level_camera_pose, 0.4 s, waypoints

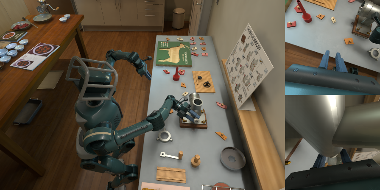R 300 978 692, 76 22 -61, 27 -96 -2, 40. L 8 888 1018, 50 87 0, 0 0 -100, 21. Base. Camera 1118, -4 73 69, 100 5 0
R575744423576522439527404498040 L502722505550587500500500400021 B500500500

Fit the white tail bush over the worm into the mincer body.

R575745417594526477526403497049
